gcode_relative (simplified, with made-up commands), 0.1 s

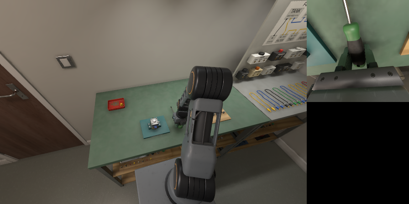R 393 -137 28, -1 0 -100, -3 -100 0, 33. Base. Head -15 47. Camera 18 145 714, 66 -18 -73, -26 -97 0

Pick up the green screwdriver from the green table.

G91 G1 X-2.9 Y1.9 Z20.3 A0.0 B0.8 C0.0 S24.9
